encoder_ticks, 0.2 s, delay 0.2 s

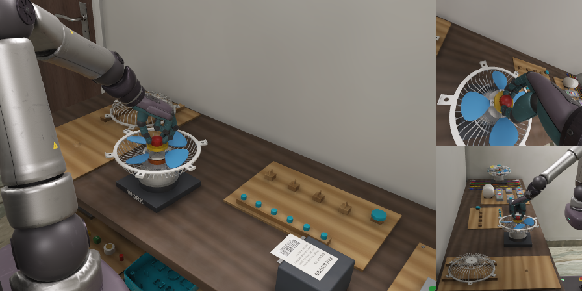R joints -67 23 -37 105 -28 41 82, 491 213 154, 0 2 -100, 88 -47 -1, 21, tips 16 27 124, 25 63 126, 6 64 125, -10 43 56, -22 41 51. Torso joints 635. Base. Camera -205 -542 751, 67 53 -52, 64 -77 3
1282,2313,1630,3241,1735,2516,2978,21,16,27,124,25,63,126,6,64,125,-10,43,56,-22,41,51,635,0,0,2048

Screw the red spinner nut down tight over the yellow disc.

1308,2520,1574,2969,1960,2971,3349,6,17,48,118,22,50,122,5,53,121,-10,43,56,-21,41,51,636,0,0,2048
